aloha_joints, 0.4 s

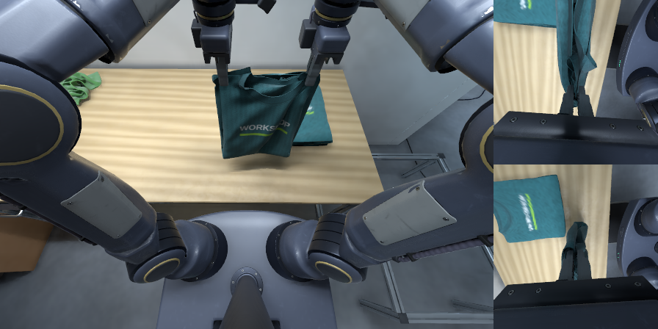R joints -57 16 -40 77 -9 97 -73, 411 -146 1196, 0 0 -100, -100 0 0, 5. L joints -53 23 -23 71 -8 98 120, 410 54 1197, 0 0 -100, -100 0 0, 6. Torso joints 499. Base. Head 0 63. Camera 36 1 1492, 45 0 -89, 0 -100 0
[-0.918, 0.404, -0.400, 1.239, -0.148, 1.707, 2.092, 0.06, -1.002, 0.285, -0.703, 1.337, -0.154, 1.688, -1.269, 0.05, 0.499, 0.000, 0.000, 0.000, 0.001, 1.100]

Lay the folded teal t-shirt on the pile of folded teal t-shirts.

[-0.918, 0.402, -0.401, 1.240, -0.149, 1.708, 2.093, 0.04, -1.004, 0.286, -0.702, 1.336, -0.154, 1.689, -1.268, 0.04, 0.499, 0.003, -0.106, -0.002, 0.001, 1.100]
